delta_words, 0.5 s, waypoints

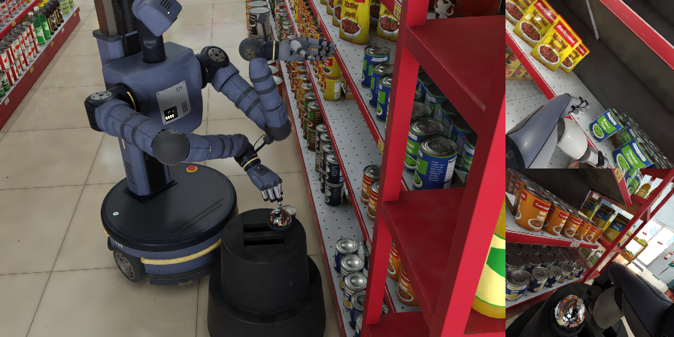R 43 982 1254, 27 94 -21, 55 -33 -76, 0, tips 21 44 81, 17 47 124, 6 44 75, -10 40 67, -22 39 60. L 187 581 1471, 77 9 -64, -64 1 -77, 96, tips 15 9 124, 21 -102 125, 4 -103 126, -12 -104 121, -28 -102 104. Camera 1466, -2 56 83, 100 4 0

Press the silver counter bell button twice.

R down 23 tipaway 0t500500500i500500500m500500500r499499500l500500500 L right 0t500500501i500500500m500500500r500500500l499500500
